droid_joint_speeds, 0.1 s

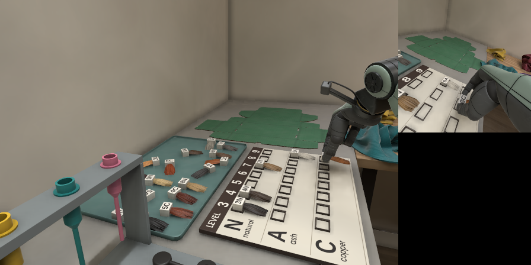R joints 1 -9 133 -14 -85 45, 506 -27 857, 20 21 -96, 72 -70 0, 11, tips 19 35 148, 21 76 150, 8 54 75, -14 51 67. Torso joints 608. Base. Camera -6 514 1149, 89 -32 -32, -35 -94 -3

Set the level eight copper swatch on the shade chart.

[-0.05, -0.06, -0.11, -0.09, 0.13, 0.15, 1.00, 0.000, 0.000, 0.000, 0.000, 0.000, 0.000, 0.000, 0.000, 0.000, 0.000, 0.000, 0.000, 0.000, 0.000, 0.000, 0.00]
